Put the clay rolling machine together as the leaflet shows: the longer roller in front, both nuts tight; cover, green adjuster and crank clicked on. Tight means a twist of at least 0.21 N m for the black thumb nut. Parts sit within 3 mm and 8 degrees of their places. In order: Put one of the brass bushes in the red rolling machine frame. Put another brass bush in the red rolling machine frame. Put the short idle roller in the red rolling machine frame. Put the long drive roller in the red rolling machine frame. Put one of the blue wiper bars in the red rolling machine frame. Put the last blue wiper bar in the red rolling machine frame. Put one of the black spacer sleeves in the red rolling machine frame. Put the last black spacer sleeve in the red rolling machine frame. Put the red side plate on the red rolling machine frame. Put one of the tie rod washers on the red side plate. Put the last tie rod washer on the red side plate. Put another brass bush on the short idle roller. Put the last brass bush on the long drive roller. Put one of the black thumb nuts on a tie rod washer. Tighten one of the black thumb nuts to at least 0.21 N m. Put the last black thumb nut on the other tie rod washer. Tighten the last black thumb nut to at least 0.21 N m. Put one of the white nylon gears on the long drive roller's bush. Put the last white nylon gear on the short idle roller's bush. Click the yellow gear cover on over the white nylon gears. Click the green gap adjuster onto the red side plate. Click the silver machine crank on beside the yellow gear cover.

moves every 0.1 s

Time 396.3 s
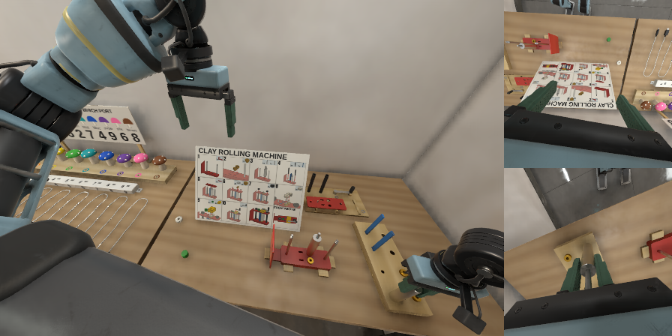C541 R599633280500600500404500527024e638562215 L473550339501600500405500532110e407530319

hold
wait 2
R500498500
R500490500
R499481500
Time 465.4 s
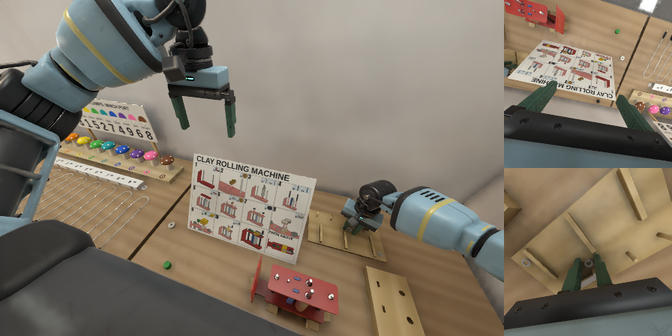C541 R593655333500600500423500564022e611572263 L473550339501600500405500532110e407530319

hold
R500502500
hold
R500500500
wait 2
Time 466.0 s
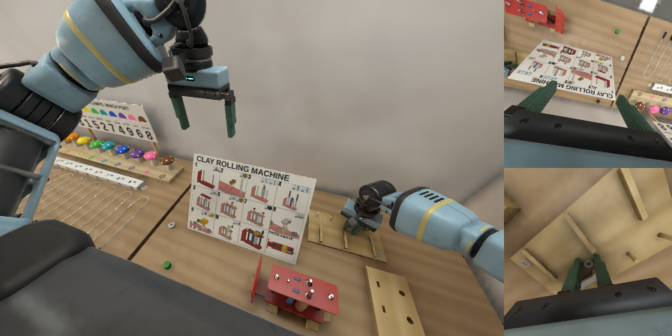C541 R593655333500600500423500564022e611573263 L473550339501600500405500532110e407530319

hold
hold
hold
R500500500500500500484
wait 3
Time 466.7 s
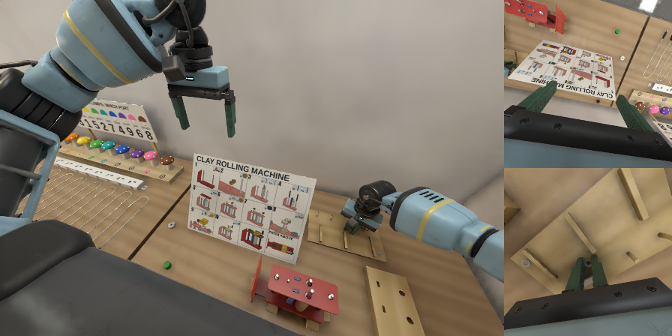C541 R593655333500600500423500564014e611573263 L473550339501600500405500532110e407530319

hold
hold
R501499500
R501492500
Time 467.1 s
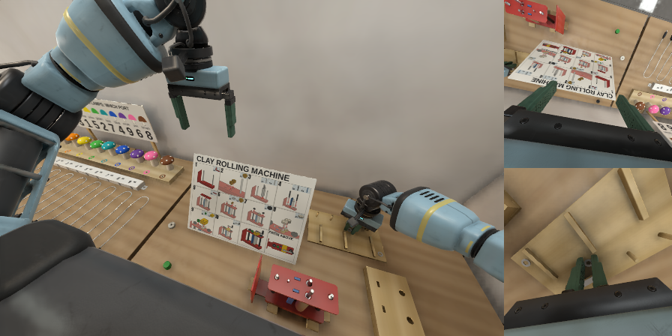C541 R593655333500600500423500564014e611573263 L473550339501600500405500532110e407530319

R499483499
R495477497500498501500
R491474494500495501500
R480474487500489500500
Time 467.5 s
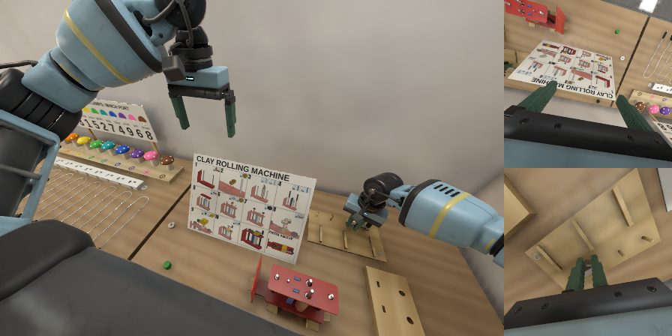C541 R590644331499600500419499559014e614568261 L473550339501600500405500532110e407530319

R468474479500483499500
R460475474500479500500
R457476472499477500500
R455478471499476500500
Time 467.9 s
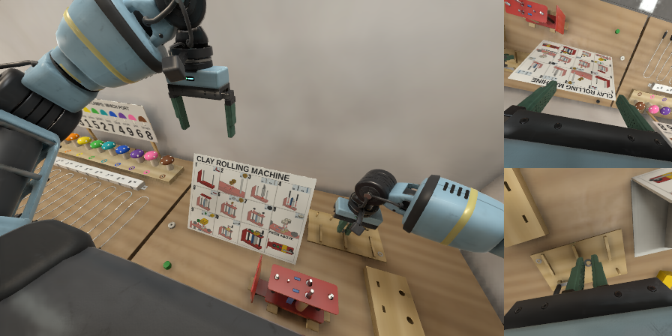C541 R572633319500600500405500530014e618562259 L473550339501600500405500532110e407530319

R453479470499475500500
R453480470499475500500
R452481470500475500500
R452482469500475500500
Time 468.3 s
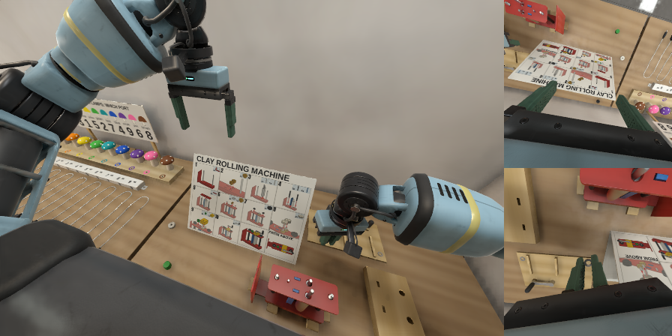C541 R551624306500600500400500492014e615559263 L473550339501600500405500532110e407530319

R452483469499475500500e482490518
R452484469499475500500
R453485470499475500500
R455488470499476501500
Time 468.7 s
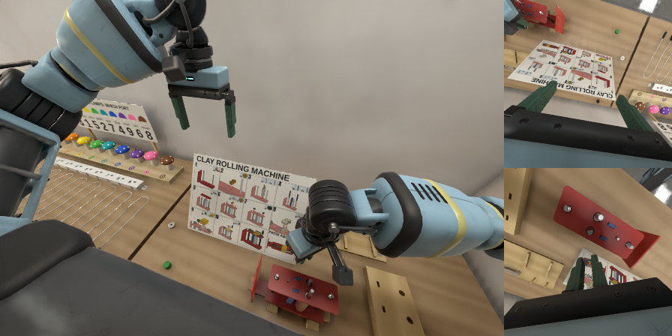C541 R530617292500600499411500455014e606555271 L473550339500600500405500532110e407530319

R458491472500478501500
R466495478500482500500
R475500484500487500500
R485504491499493500500
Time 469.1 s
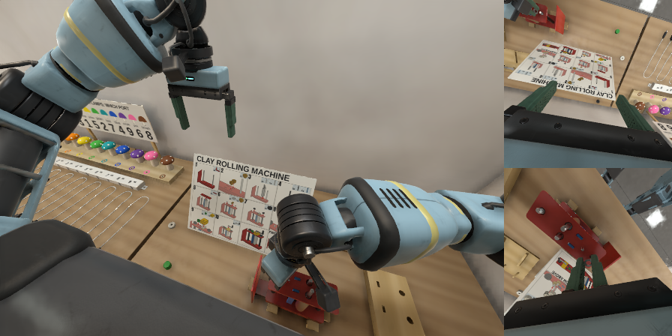C541 R517616284500600499424500435014e594555278 L473550339501600500405500532110e407530319

R493506496499497500500
R498505499500499501500
hold
hold
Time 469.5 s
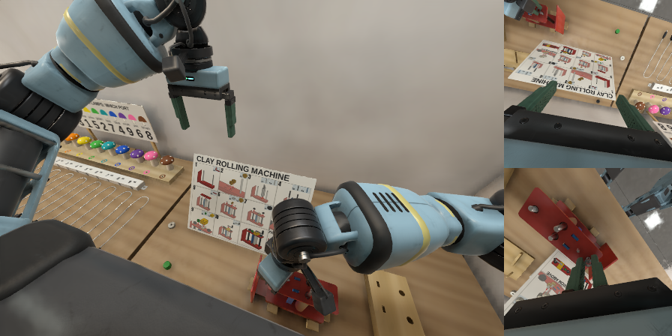C541 R516617283499600499425499434014e593556279 L473550339501600500405500532110e407530319

hold
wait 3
R500501500500500499500
R500502501
R500502502
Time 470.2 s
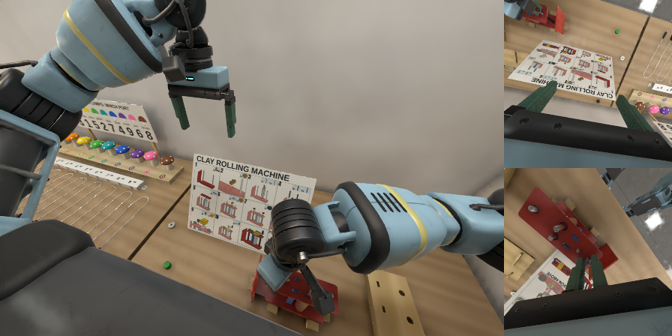C541 R516618283500600499425500434014e592556279 L473550339501600500405500532110e407530319

R499503502500500499500
R499504501
R500504501
R500505500
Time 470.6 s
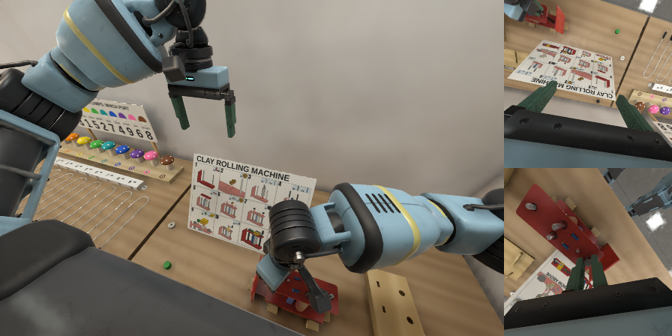C541 R516619284501600499425500434014e592557280 L473550339501600500405500532110e407530319

R500506500
R500506500
R500505500
R500505500
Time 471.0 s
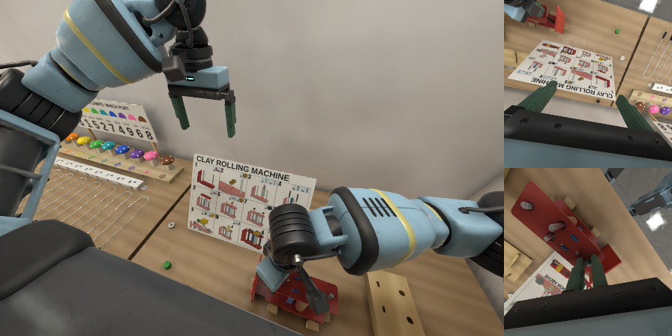C541 R516622284501600499425500434014e591558279 L473550339501600500405500532110e407530319

R500505500
R500505500
R500500500
hold
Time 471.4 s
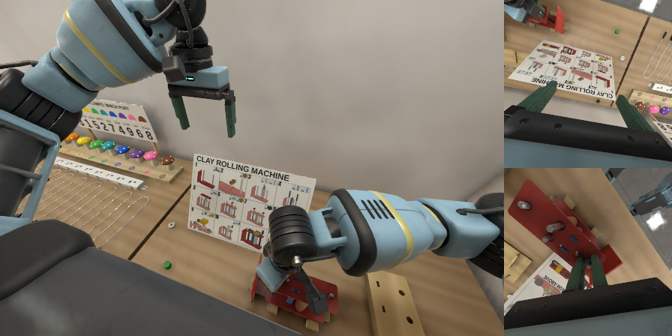C541 R516623284501600499425500434014e591559280 L473550339501600500405500532110e407530319

hold
hold
hold
hold
R500500500500500500510
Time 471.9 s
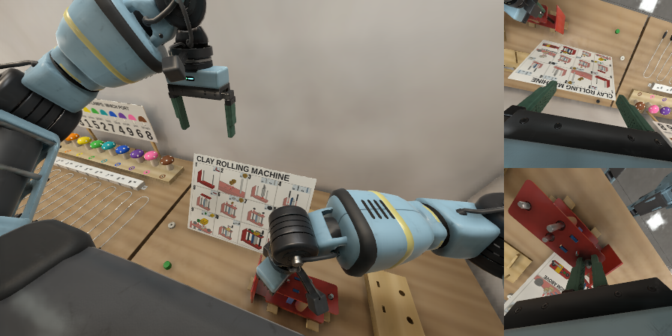C541 R516623284501600499425500434016e591559279 L473550339501600500405500532110e407530319

hold
R500499500
R500492500
R501483500
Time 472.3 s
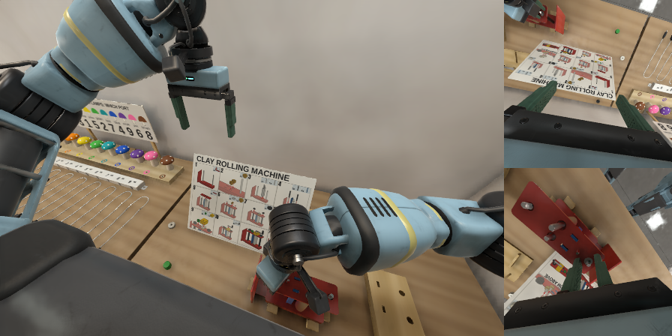C541 R516620284501600499425500434024e591558279 L473550339501600500405500532110e407530319

R506481501500504500500
R513484504500510500500
R527493508500521500500
R541502512501531500500
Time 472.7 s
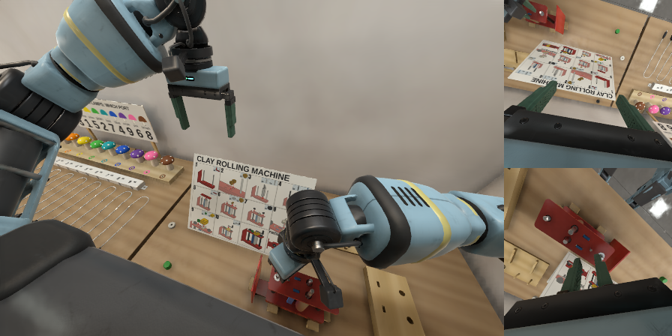C541 R525615286501600499412501453024e598555277 L473550339501600500405501532110e407530319

R551508514501539500500
R555512515500543500500
R556515516500544500500
R556517517500544500500
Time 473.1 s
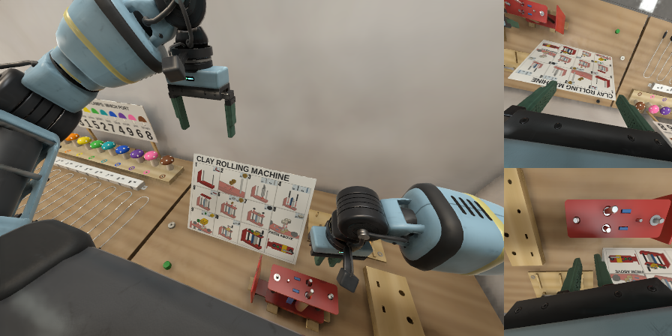C541 R549621293501600499401501517024e616558263 L473550339501600500405501532110e407530319

R556517517500543500500
R557518516500544500500e523504469
R557519516501544499500e519503472
R556520516501543499500e515506476
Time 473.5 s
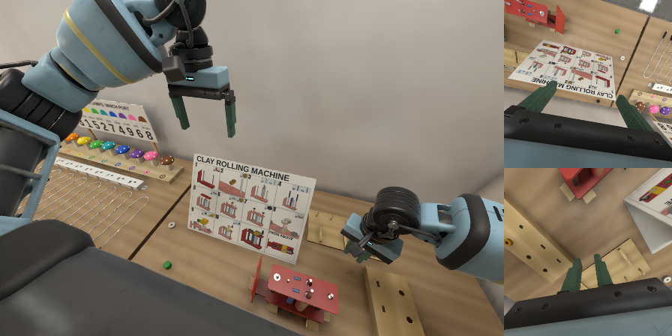C541 R574629300501600499434501575024e626560249 L473550339501600500405500532110e407530319

R557521516500544500500e512508479
R555521516500544501500e508507483
R553521516501542500500
R552522515501540500500
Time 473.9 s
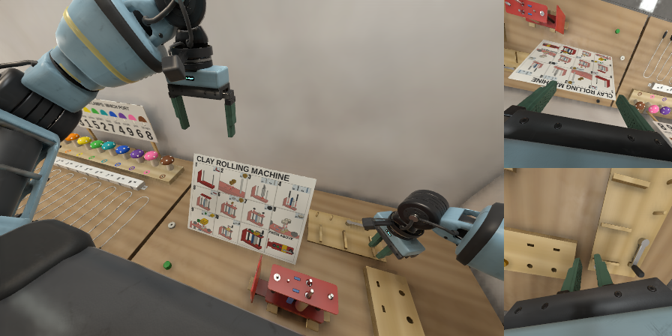C541 R598639307500600499495501600024e630564241 L473550339501600500405500532110e407530319

R542520512500533500500
R530515509500524500500
R517511506501514500500
R509507503501507500500
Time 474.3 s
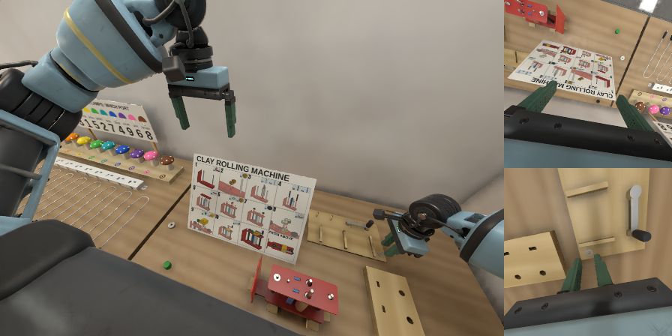C541 R610645310499600500527501596024e630567240 L473550339501600500405500532110e407530319

R504504501500503499500
R501502501
R500501500500500500500
R500500500
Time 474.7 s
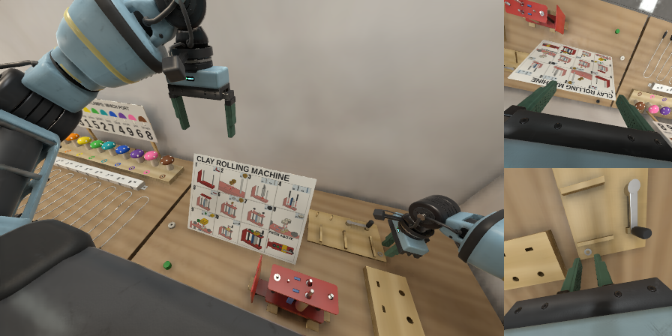C541 R611646311500600499529501596024e630567240 L473550339501600500405500532110e407530319

hold
hold
hold
R499509500
R499517500501500500500
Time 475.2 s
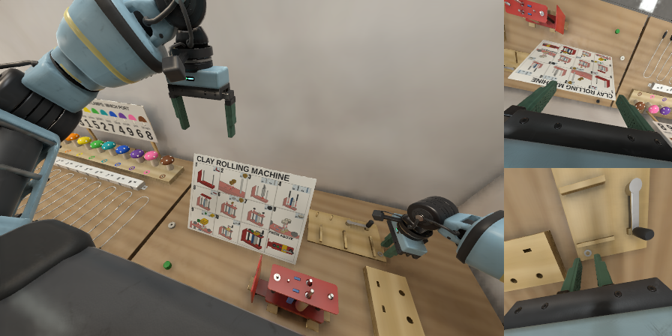C541 R611649311500600499529501596024e630568241 L474550339501600500405500532110e407530319

R499519500
R499516500
R499510500
R500503500
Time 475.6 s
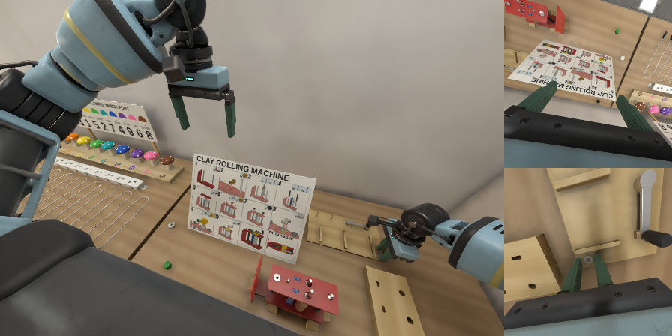C541 R610654311500600500529500596024e628571241 L473550339501600500405500532110e407530319

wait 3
R500501500
R500502500
R500502500
R500502500
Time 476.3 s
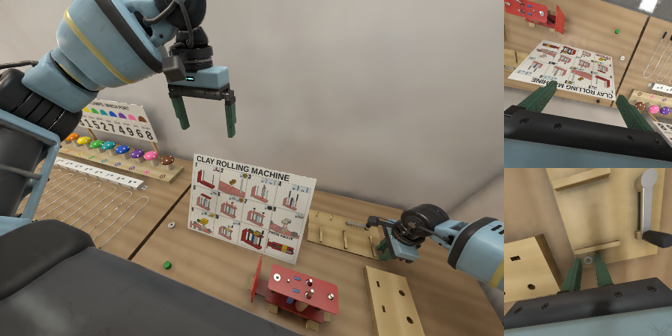C541 R610655311500600500529500596024e628571241 L473550339501600500405500532110e407530319

hold
R500502500
R500500500
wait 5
R500500500500500500483
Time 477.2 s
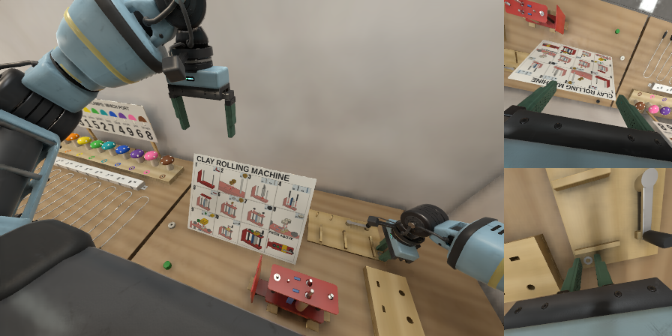C541 R610655311500600500529500596024e628572241 L473550339501600500405500532110e407530319

hold
hold
hold
hold
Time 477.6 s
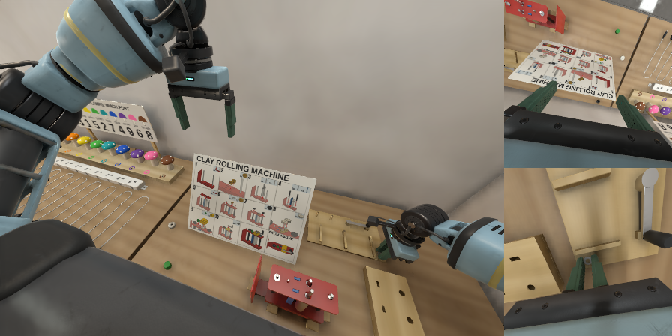C541 R610655311500600500529500596014e628572241 L473550339501600500405500532110e407530319

hold
R500495500
R500486500
R500478500
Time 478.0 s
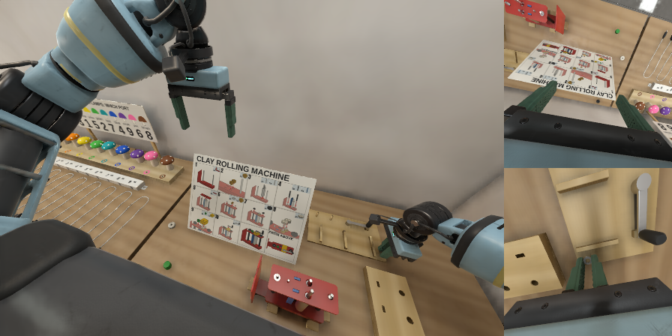C541 R610651311500600500529500596014e629570241 L473550339501600500405500532110e407530319

R500475500
R500479500
R500486500
R500492500
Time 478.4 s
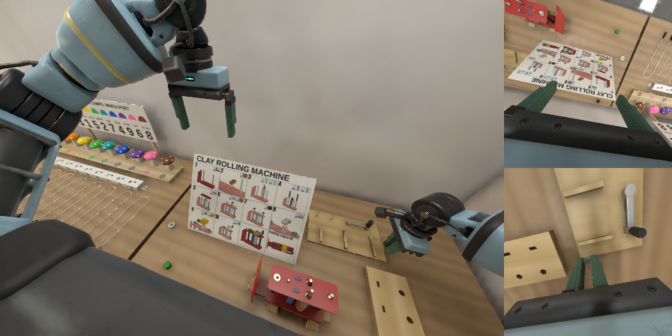C541 R610643311500600500529500596014e630567239 L473550339501600500405500532110e407530319

hold
hold
hold
B499501497
B498504487
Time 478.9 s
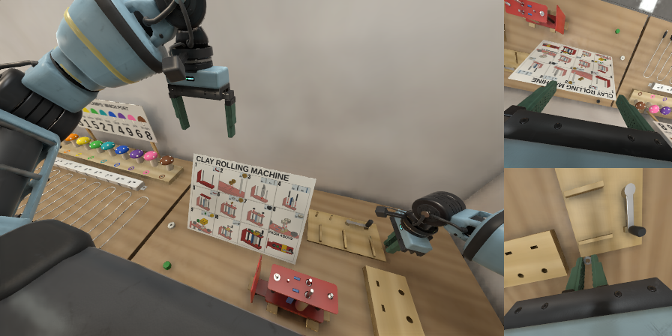C541 R610643311500600500529500596014e630566240 L473550339500600500405500532110e407530319

B495508472
B492512458
B490515447
B489518439
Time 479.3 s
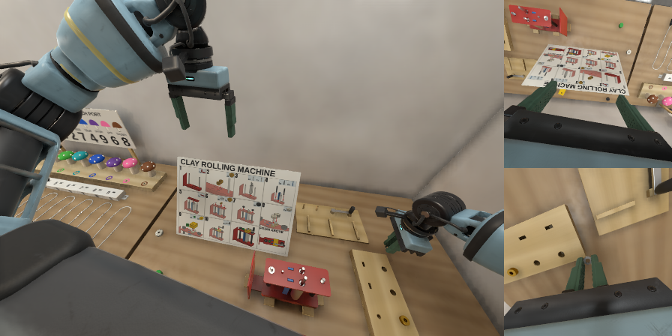C541 R610643311500600500529500596014e631566243 L473550339501600500405500532110e406530318

B489520433
B488521429
B488520429
B488520432
